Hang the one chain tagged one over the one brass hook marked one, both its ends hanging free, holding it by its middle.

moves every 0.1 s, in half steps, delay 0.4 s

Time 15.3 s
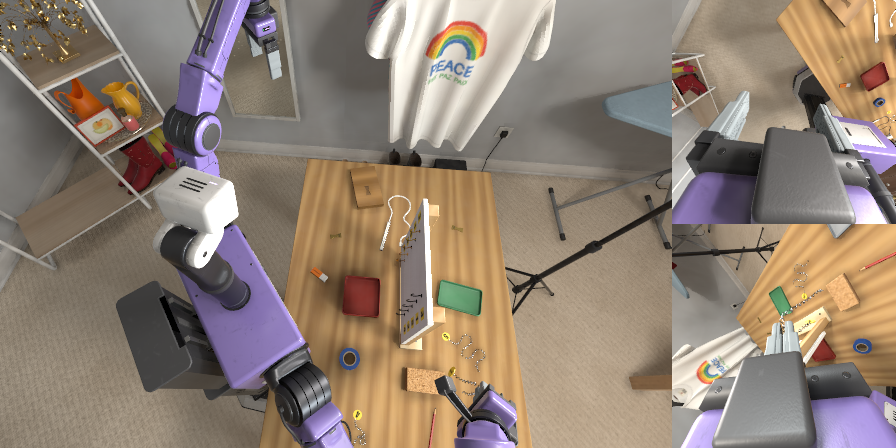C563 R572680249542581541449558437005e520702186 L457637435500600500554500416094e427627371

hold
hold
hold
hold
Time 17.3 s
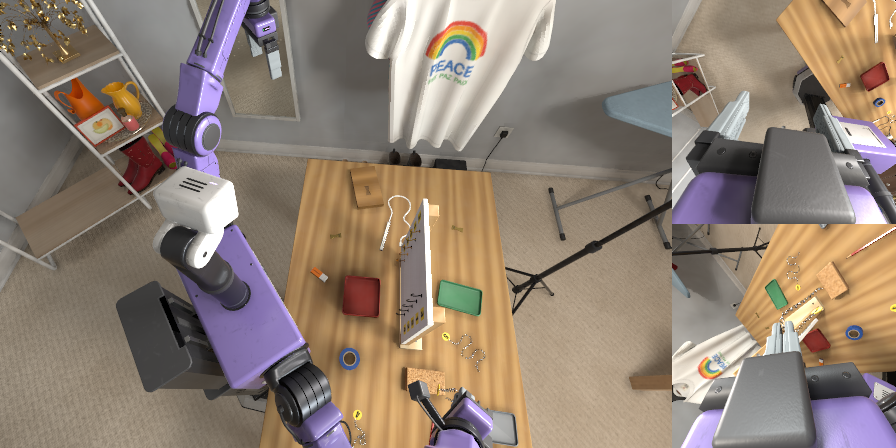C563 R561674247542582540447558438005e519701185 L457637435500600500554500416094e427627371

hold
hold
hold
hold
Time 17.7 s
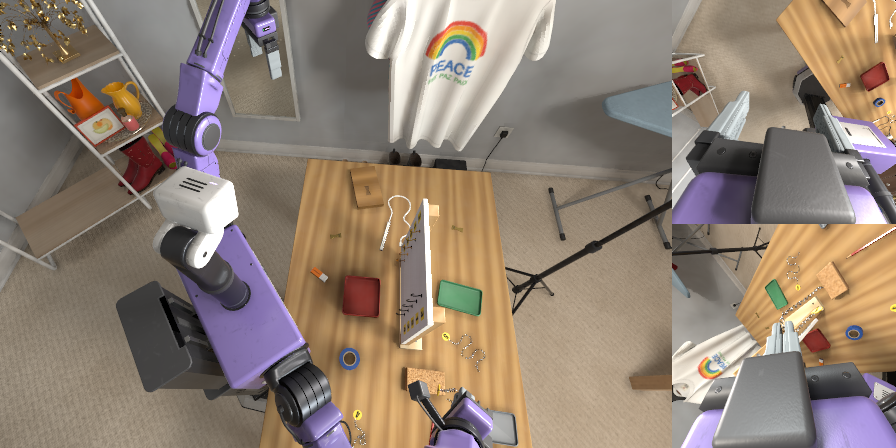C563 R561674247542582540447558438005e519701185 L457637435500600500554500416094e427627371

hold
hold
hold
hold
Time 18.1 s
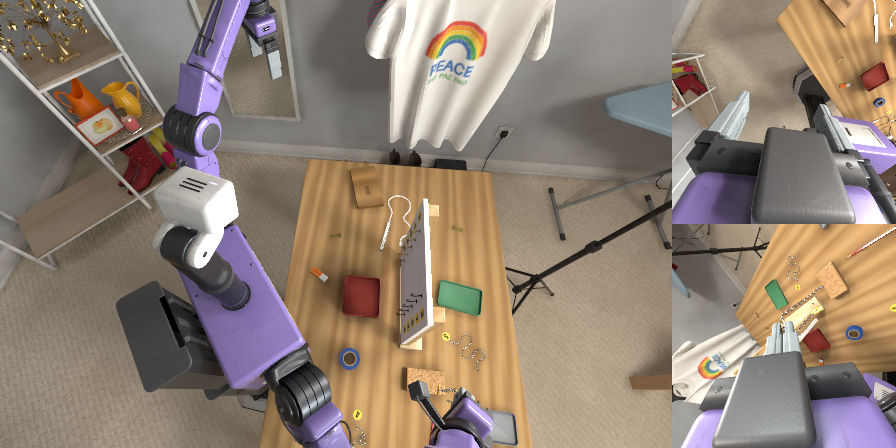C563 R561674247542582540447558438005e519701185 L457637435500600500554500416094e427627371

hold
hold
hold
hold
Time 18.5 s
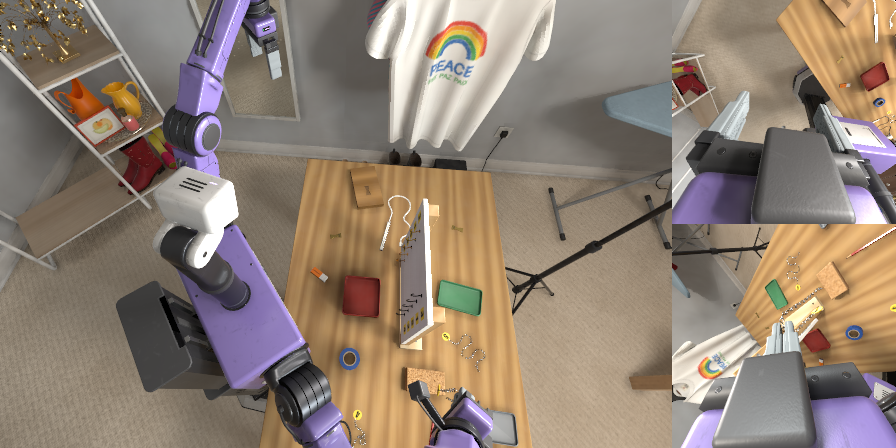C563 R561674247542582540447558438005e519701185 L457637435500600500554500416094e427627371

hold
hold
hold
hold
